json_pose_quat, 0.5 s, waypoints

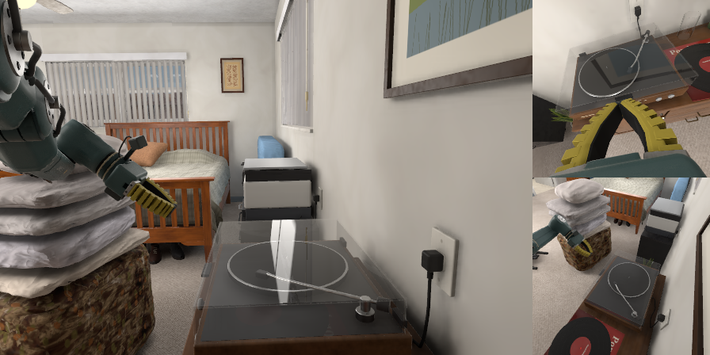R 496 -24 231, 0 -77 -64, -100 0 0, 0. Camera -190 -201 415, 98 -4 -17, -4 -100 -2
{"arm": {"position": [0.496, -0.024, 0.231], "rotation": [0.299, 0.640, -0.641, 0.298], "gripper": 0.000}}

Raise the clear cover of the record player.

{"arm": {"position": [0.496, -0.031, 0.138]}}
